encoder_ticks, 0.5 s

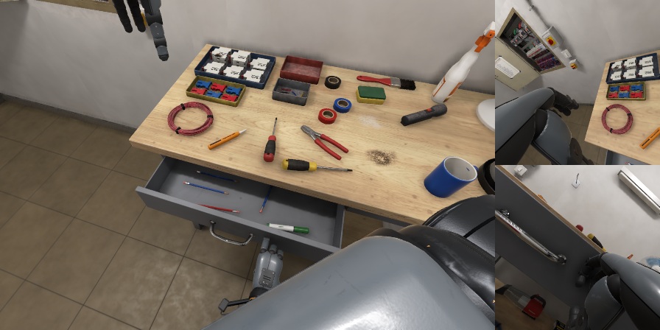R joints -22 19 -58 77 -80 -92 132, 277 -184 769, 45 -45 -77, 55 -54 63, 17, tips 18 22 107, 26 67 108, 6 44 74, -13 40 66. L joints 112 36 -80 74 -98 79 -117, 591 -82 1292, 0 0 -100, -100 0 0, 96, tips 17 13 122, 29 -106 123, 6 -107 125, -18 -107 121. Torso joints 773. Camera 113 -31 1518, 52 -26 -81, -45 -89 0
1797,2261,1386,2927,1134,1001,3549,17,18,22,107,26,67,108,6,44,74,-13,40,66,3321,2460,1137,2889,935,2946,720,96,17,13,122,29,-106,123,6,-107,125,-18,-107,121,773

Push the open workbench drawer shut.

1897,2304,1437,2834,1150,1031,3600,19,18,22,107,27,72,110,6,44,74,-13,40,67,3321,2460,1137,2888,935,2946,720,96,17,13,122,29,-106,123,6,-107,125,-18,-107,121,773
